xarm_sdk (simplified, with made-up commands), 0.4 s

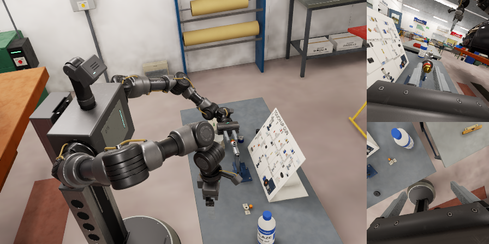R 553 -258 1075, 0 0 -100, 0 -100 0, 110. L 578 278 880, 27 -96 1, -96 -27 9, 29. Base. Camera 681 -961 1967, -21 77 -61, 98 17 -12
right.set_servo_cartesian([553.4, -258.0, 1074.5, -180.0, 0.0, 0.0])
right.set_gripper_position(850)
left.set_servo_cartesian([578.3, 277.7, 880.3, 85.6, -85.1, 20.3])
left.set_gripper_position(221)
base.move(0.0, 0.0, 0.0)

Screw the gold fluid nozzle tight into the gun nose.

right.set_servo_cartesian([553.3, -258.0, 1074.7, -180.0, 0.0, 0.0])
left.set_servo_cartesian([577.8, 278.3, 880.4, 89.9, -30.4, 16.2])
